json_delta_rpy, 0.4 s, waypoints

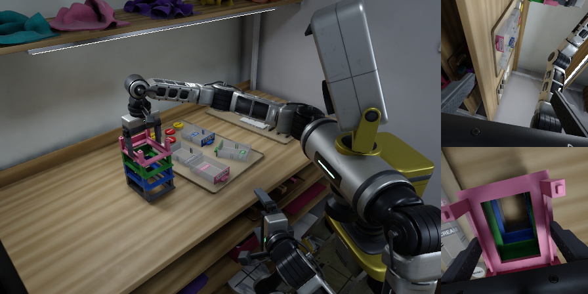R 532 -387 170, 0 0 -100, 86 50 0, 95. L 266 -27 146, 0 -99 -17, 0 -17 99, 110. Base. Camera 524 554 738, -22 -82 -53, -97 25 1

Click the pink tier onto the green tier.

{"right": {"position": {"x": 0.2, "y": 0.0, "z": -6.5}, "grip": 1.00}, "left": {"position": {"x": 0.3, "y": -0.5, "z": -0.3}}}
